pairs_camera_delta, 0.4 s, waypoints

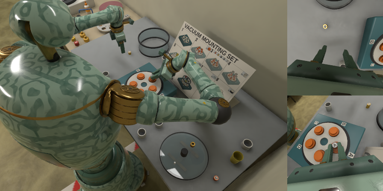R 53 -103 999, -63 26 73, 30 -79 54, 17. L -127 -274 1103, 7 58 81, 35 75 -56, 54. Base. Camera 842, -6 -58 -81

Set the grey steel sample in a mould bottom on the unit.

R: position x=+1 y=+1 z=+0 rotation rx=-0.1 ry=+0.1 rz=-0.1 grip=+13 | L: position x=+0 y=+0 z=+0 | base forward=+0 left=+0 turn_left=+0.0
